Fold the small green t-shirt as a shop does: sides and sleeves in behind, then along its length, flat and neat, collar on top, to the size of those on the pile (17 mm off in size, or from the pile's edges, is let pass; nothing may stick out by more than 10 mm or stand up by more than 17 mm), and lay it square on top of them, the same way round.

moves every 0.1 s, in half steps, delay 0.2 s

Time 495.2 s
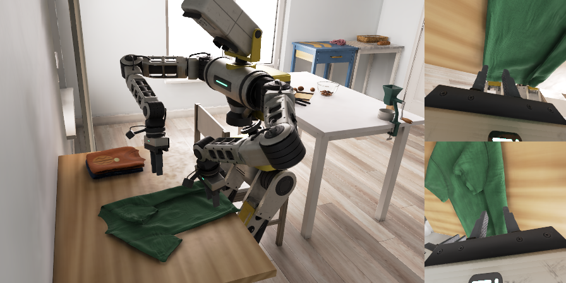C524 R462655527507596475451526583034e425580602 L507665494512597523449486585032e550584434

R573502521507500497500e504502459 L492490429499500509500
R578504510508500498500 L492490429499500509500
R582506500508500498500 L488490432499500509503
R583508491506500499500 L483492440500500510500e525490505
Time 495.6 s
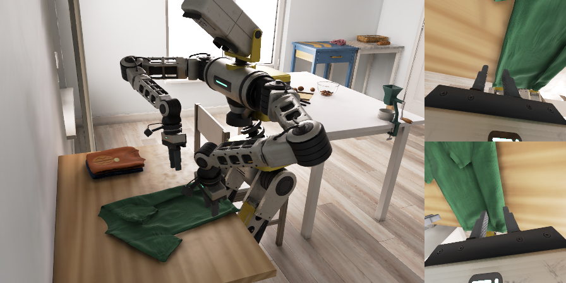C524 R478655534510597480452523585034e426582594 L506662479506597523450483585032e563582435

R579510486506500499500 L478496447499500509500
R571512481507500500500 L474500453496498507500
R563512475507500500500 L470500458494500505500
R553512471504498501500 L465500462492500504500
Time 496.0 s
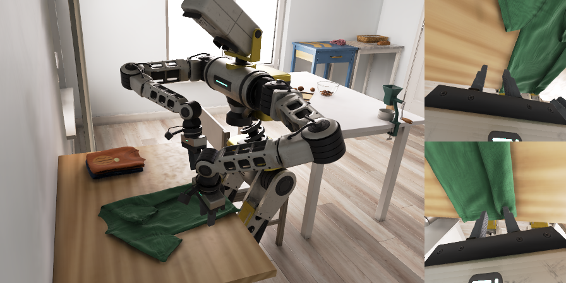C524 R496657532511598485453518586034e432587576 L502661466499597523451480585035e567581435

R546512468504498501500 L461500464492500504500
R542512466504500501500 L459500467492500504500
R542514463503500502500 L461500471492500504500
R540516459503500502500 L461500476491500503500
